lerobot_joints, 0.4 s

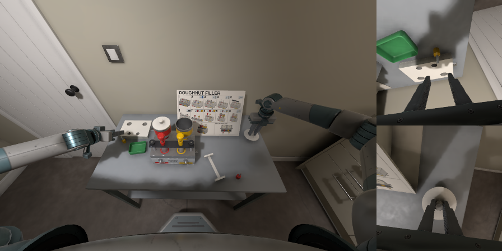R joints 72 53 -91 84 -99 74 -147, 635 -420 50, 0 0 -100, -2 -100 0, 20. L joints 48 76 -76 121 -155 44 66, 596 420 113, 70 -6 -71, 9 100 0, 46. Torso joints 780. Base. Head 0 49. Camera 134 0 702, 66 0 -75, 0 -100 0
{"right_j1.pos": 72.1, "right_j2.pos": 53.2, "right_j3.pos": -90.6, "right_j4.pos": 83.6, "right_j5.pos": -99.4, "right_j6.pos": 73.7, "right_j7.pos": -146.9, "right_grip.pos": 16, "left_j1.pos": 48.3, "left_j2.pos": 76.4, "left_j3.pos": -76.4, "left_j4.pos": 121.0, "left_j5.pos": -155.4, "left_j6.pos": 44.1, "left_j7.pos": 65.7, "left_grip.pos": 36, "t1.pos": 780.2, "forward.pos": 0.0, "left.pos": 0.0, "turn_left.pos": 0.0, "pan.pos": -0.1, "tilt.pos": 48.7}

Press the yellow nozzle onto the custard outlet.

{"right_j1.pos": 77.9, "right_j2.pos": 50.4, "right_j3.pos": -88.9, "right_j4.pos": 95.0, "right_j5.pos": -98.5, "right_j6.pos": 82.3, "right_j7.pos": -133.7, "right_grip.pos": 0, "left_j1.pos": 48.3, "left_j2.pos": 76.4, "left_j3.pos": -76.4, "left_j4.pos": 121.0, "left_j5.pos": -155.3, "left_j6.pos": 44.1, "left_j7.pos": 65.7, "left_grip.pos": 36, "t1.pos": 780.2, "forward.pos": 0.2, "left.pos": -0.1, "turn_left.pos": 0.0, "pan.pos": -0.2, "tilt.pos": 48.6}
